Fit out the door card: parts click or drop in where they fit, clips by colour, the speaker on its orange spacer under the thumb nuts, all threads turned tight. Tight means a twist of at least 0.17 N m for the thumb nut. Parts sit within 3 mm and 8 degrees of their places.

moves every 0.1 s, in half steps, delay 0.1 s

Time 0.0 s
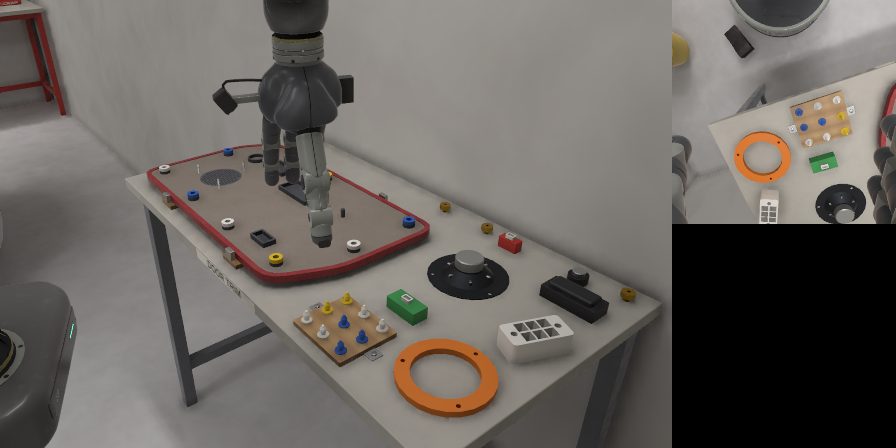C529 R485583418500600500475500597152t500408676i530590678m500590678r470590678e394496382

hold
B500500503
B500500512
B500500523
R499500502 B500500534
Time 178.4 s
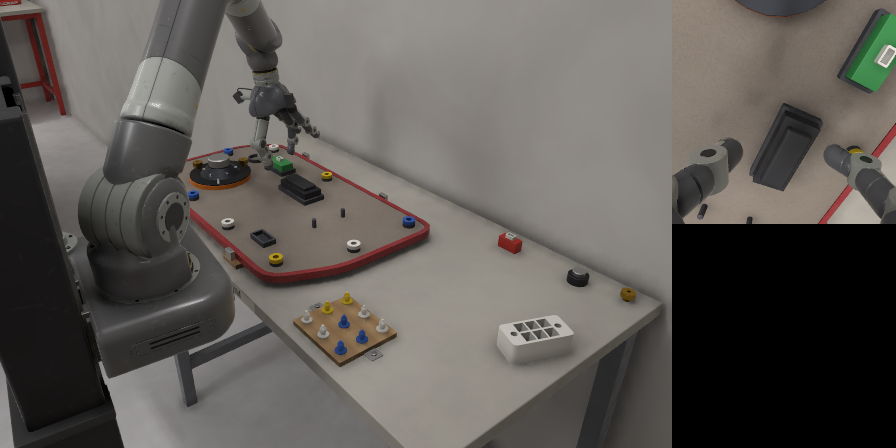C529 R462632577510600501549495587069t500452676i530625656m500545678r470620661e447520488

R597500451500474500500r500503497
R597500451500474500500r500503497
R597498451498476499500r500503497
R594500452498476499500r500503497
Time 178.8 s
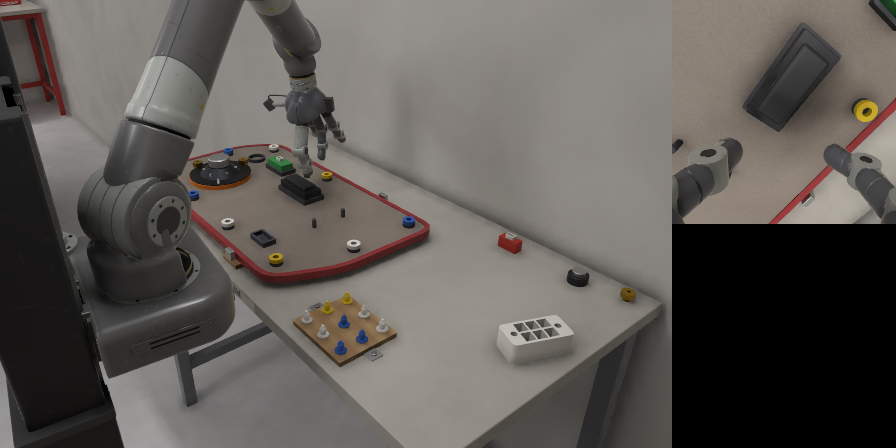C529 R484632566510599502531495595069t500452676i530625656m500545678r470617663e456517480

R594500452500476500500
R597500451501476498500r500505496
R597500451501476498500r500506495
R596500453500476500500
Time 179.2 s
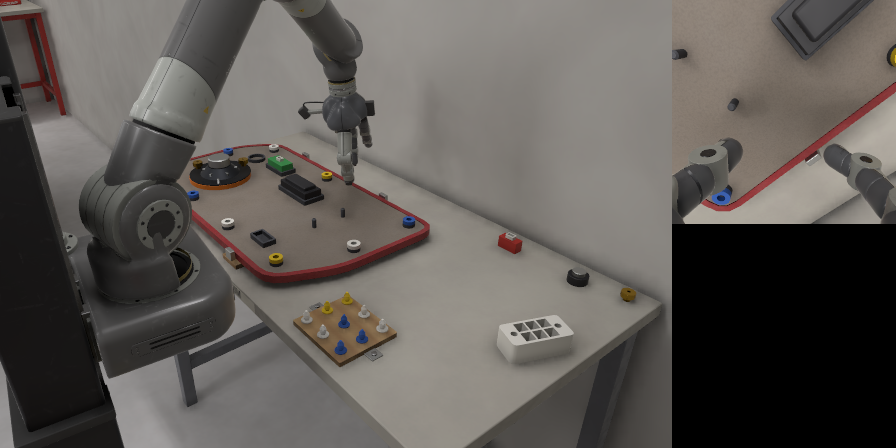C529 R505632555510599504512495599069t500452676i530625656m500545678r470616665e465516472

R596500453498476499500r500505496
R597500451498476499500r500505496
R596500453501474498500r500505496
R596498453501474498500r500503497
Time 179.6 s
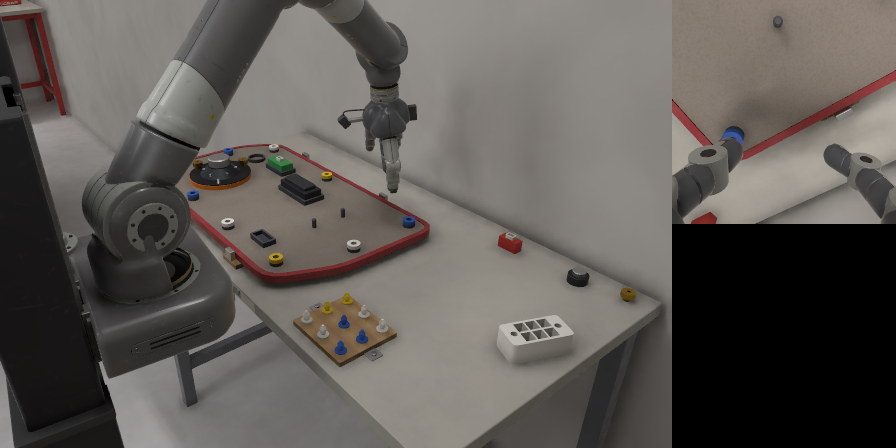C529 R527633544509599506492495600069t500452676i530625656m500545678r470621660e474518466

R595500450500476500500
R597500451500476500500r500502498
R596500453499476497500
R596500453499476497500
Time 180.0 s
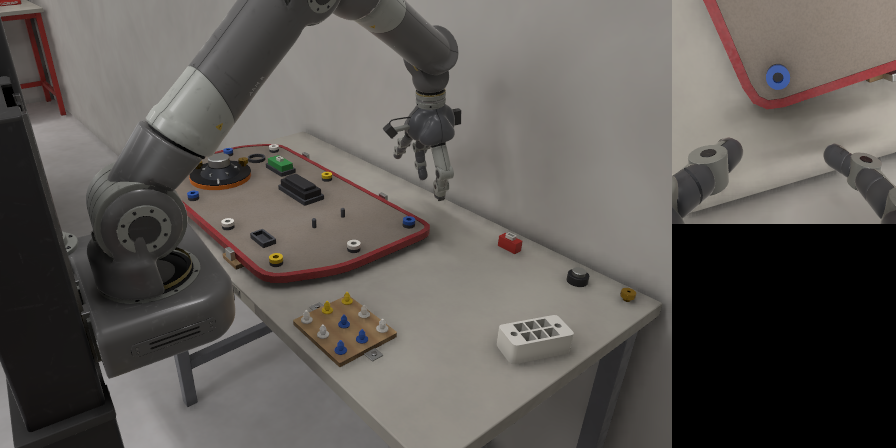C529 R548632533507599508472495596069t500452676i530625656m500545678r470624658e485523460

R594502452500476500500
R597508451500476500500
R593520454501476498500
R586532459501478498500
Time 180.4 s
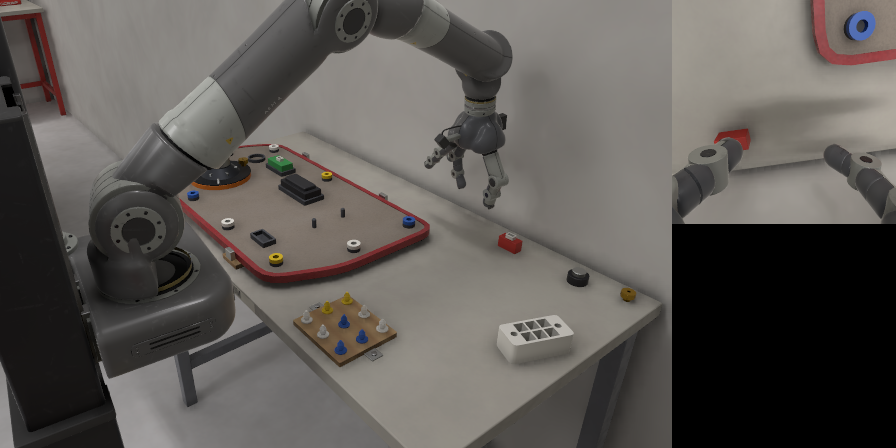C529 R570633523506599509454495589069t500452676i530625656m500545678r470625657e496532455

R570544466501482498500
R548554477501488498500
R525548489499494497500
R509536496499498497500
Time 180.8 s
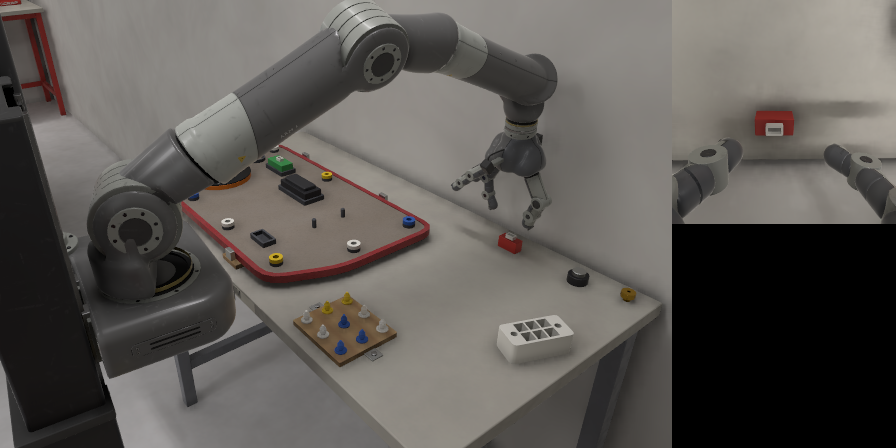C529 R585643515504599510442494581069t500452676i530625656m500545678r470625657e505544453

R500520500
hold
R500500500
hold
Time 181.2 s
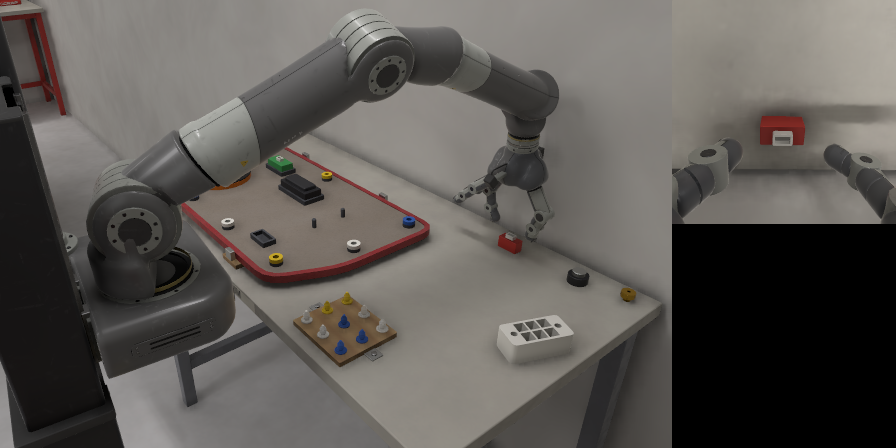C529 R586648514505599510441495581069t500452676i530625656m500545678r470625657e507547453

R500502500t500504500m500496500
R500510500500498500500t500505500m500495500
R499522502m500495500
R500528500t500505500m500495500
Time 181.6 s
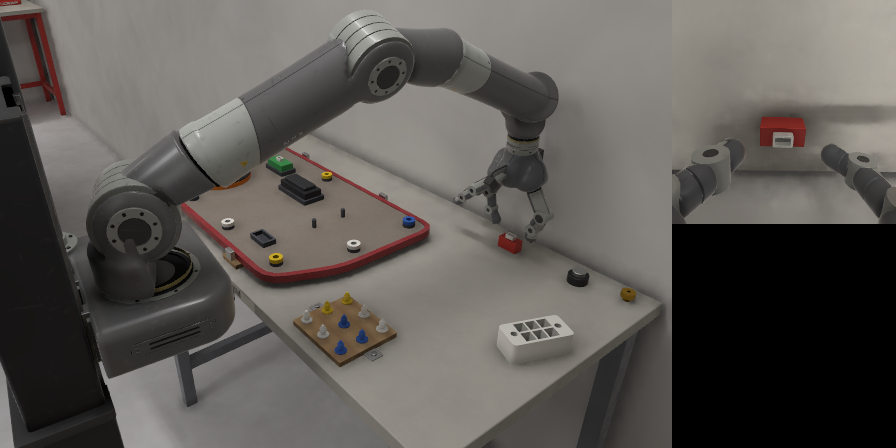C529 R587649514505599510440495580063t500455676i530625656m500542678r470625657e507547453

R500526500t500505500m500495500
R500520500t500505500m500495500
R500516500t500505500m500494500
R500510500t500505500m500494500
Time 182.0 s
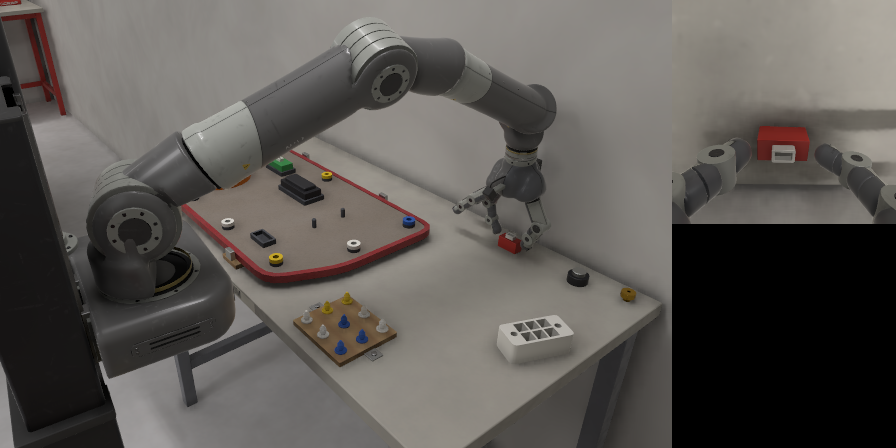C529 R587655515505599510440495580053t500460676i530625656m500536678r470625657e508550454

R500506500t500505500m500494500
Rt500505500m500494500
Rt500505500m500494500
Rt500505499i500498502m500490497r500499501
Rt500517495i500493506m500472490r500494505
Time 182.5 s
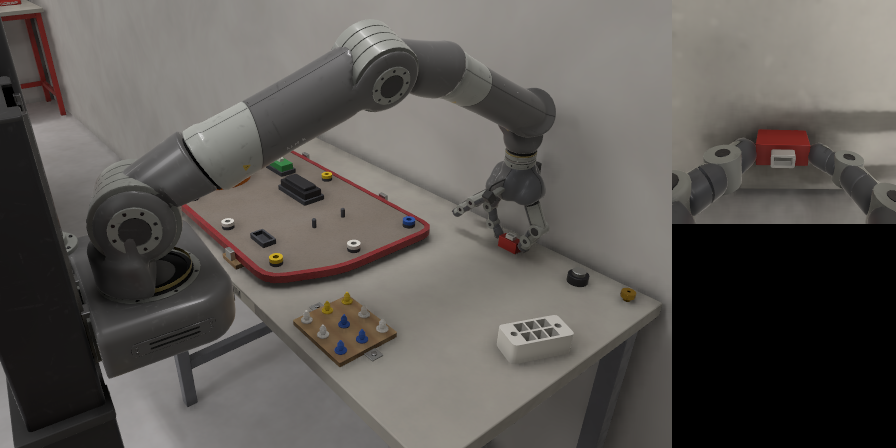C529 R587656515505599510440495580043t500465676i530625656m500531679r470625657e508551454

Rt500529489m500457479r500493506
R500498500t500532487i500492506m500454476r500492506
R500484500t500533487i500492506m500453476r500492506
R496468500i500492506r500492506
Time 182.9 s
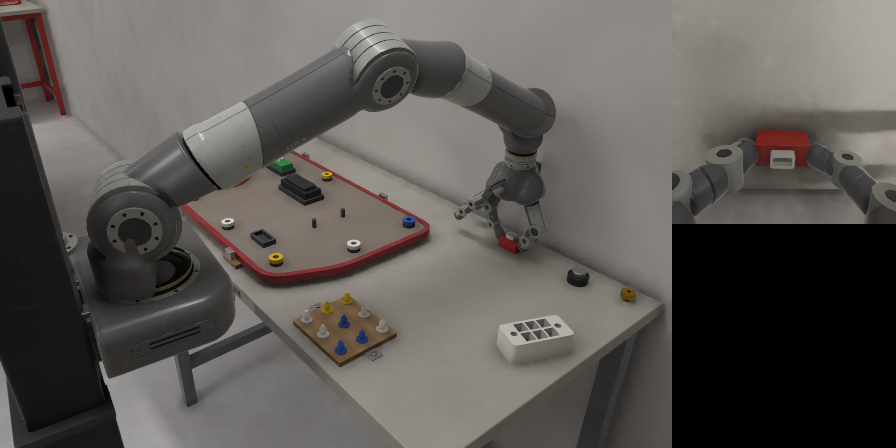C529 R587656515505599510440495580039t500466675i530618662m500529678r470618662e508551454

R479456500t500532488i500492505r500492505
R459452500i500492505r500492505
R431456500i500492505r500492505e464434477
R409468501i500492505r500492505
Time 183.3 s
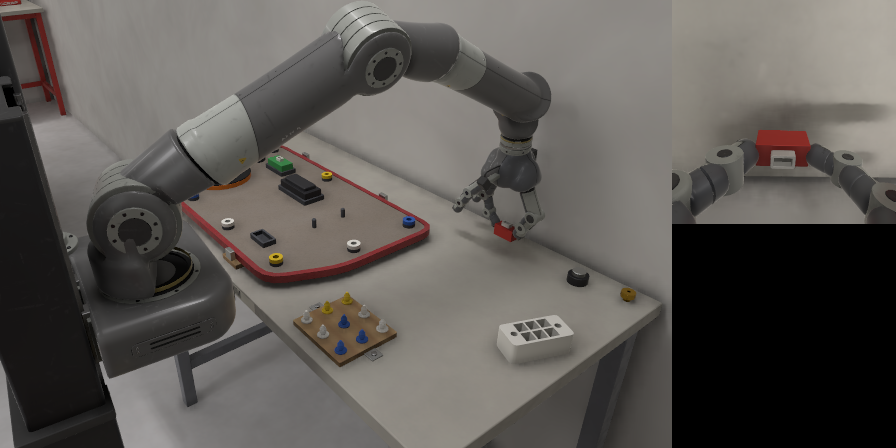C529 R582647515506599510440495580039t500467675i530608669m500529678r470608669e504542452

R399480500i500492505r500492505
R395488502i500493504r500493503
R396494501
R396496501
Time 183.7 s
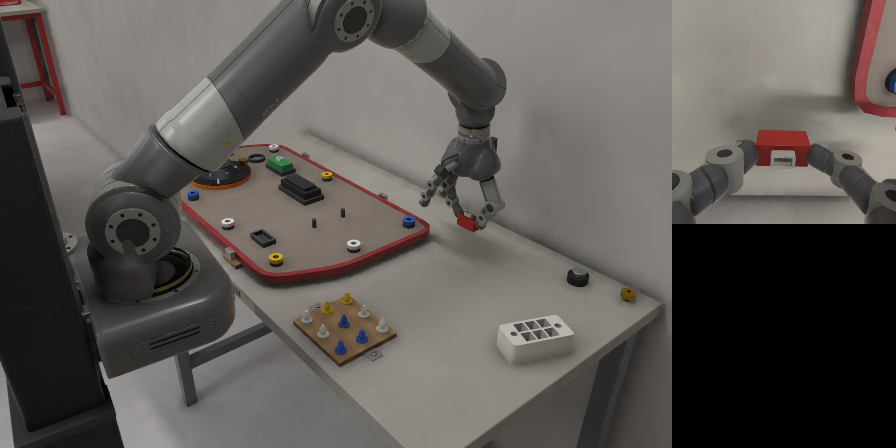C529 R560642515506599510440496580039t500467675i530599675m500529678r470599675e493527448

R393496501i500499500r500498501
R395496502
R396498501
R396498501i500498501
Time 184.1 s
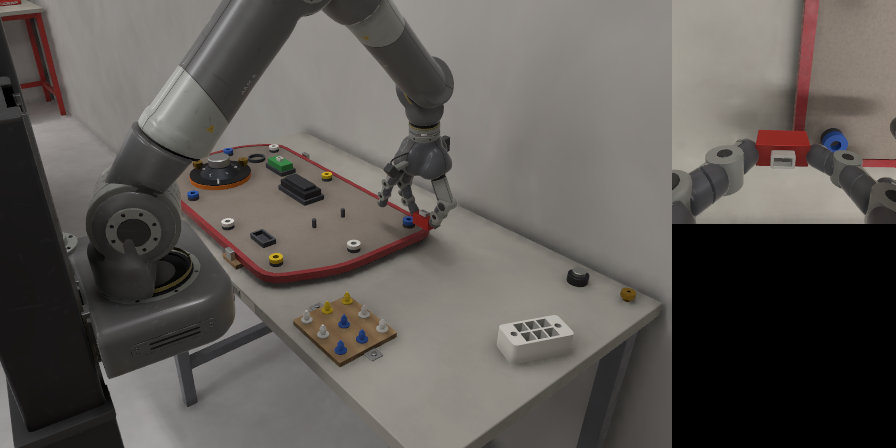C529 R537641515506599510441496580039t500467675i530597676m500529678r470596676e481515446

R396496501
R396496501
R396496501
R395496502
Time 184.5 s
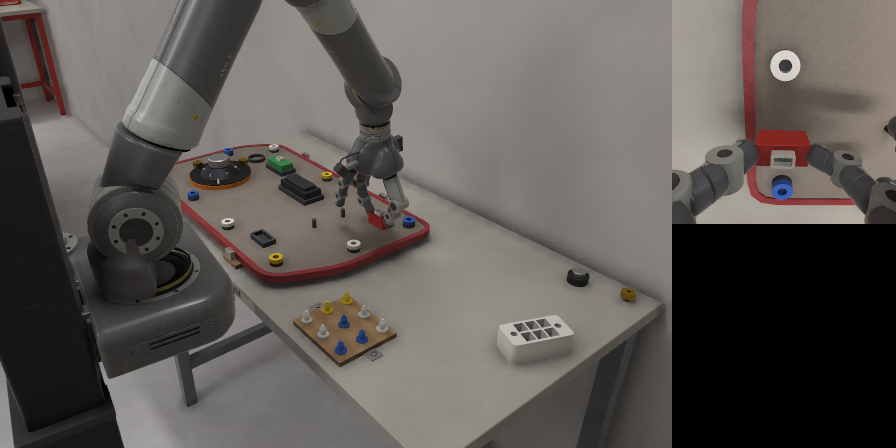C529 R513641516506599510440495580039t500467675i530595677m500529678r470595676e468508446

R396498501
R396498501
R396498501
R396498501
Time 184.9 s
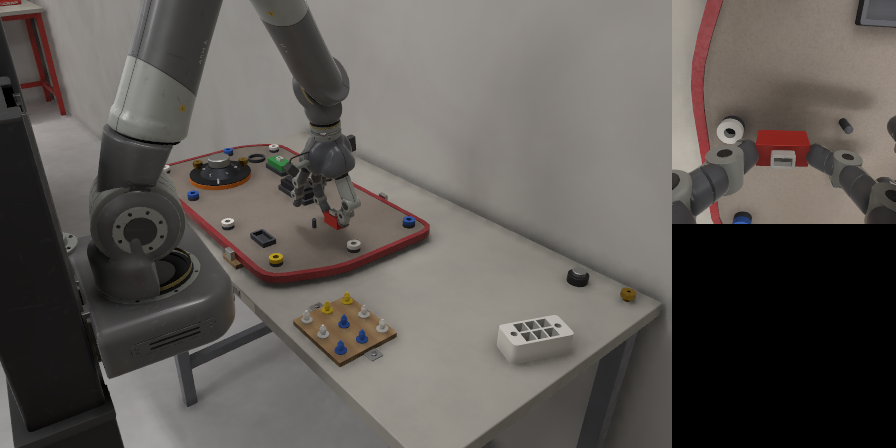C529 R490640516506599510441495580039t500467675i530595677m500529678r470595676e455502445

R396500501
R401502501
R411506502
R427512500
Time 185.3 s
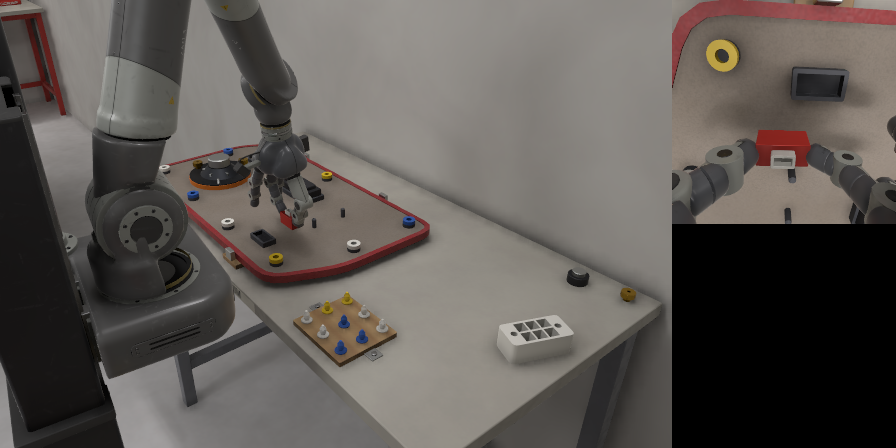C529 R466640516506599510441496580039t500467675i530595677m500529678r470595676e444499445

R449518501
R472520500
R488512500
hold
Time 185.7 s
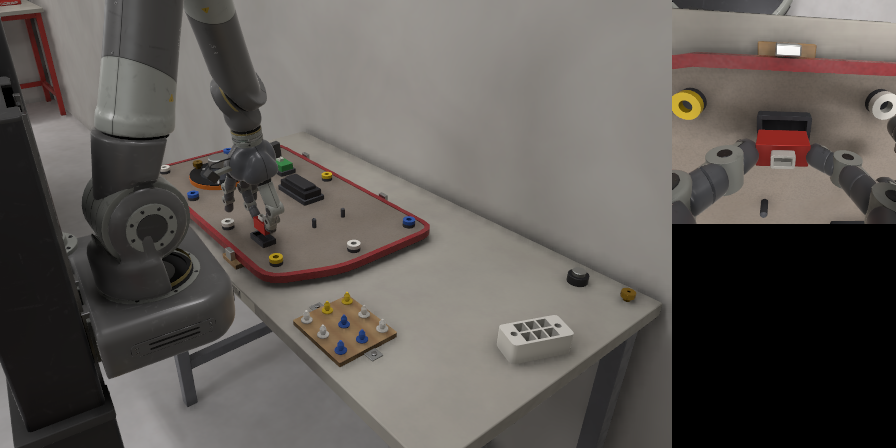C529 R454644516506599510441496580039t500467675i530595677m500529678r470595676e442499447

hold
R500500500
hold
R500506500
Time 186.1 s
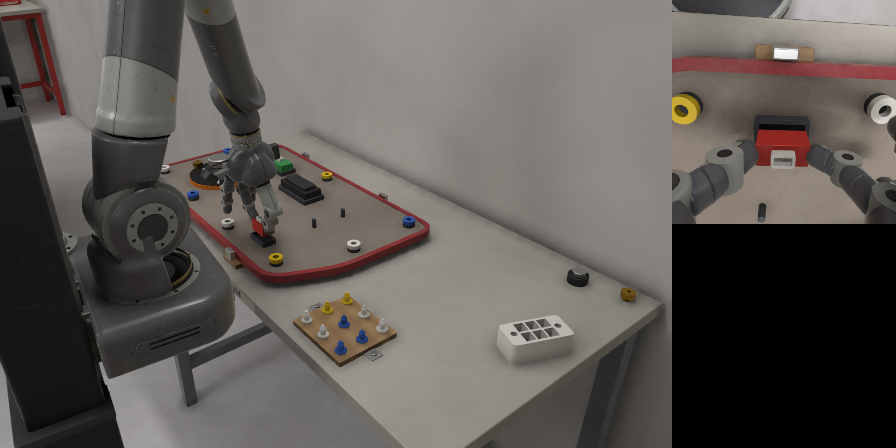C529 R454644516506599510440495580039t500467675i530595677m500529678r470595676e442499447

R500512500501498503500
R500514500
R502514501
R500514500
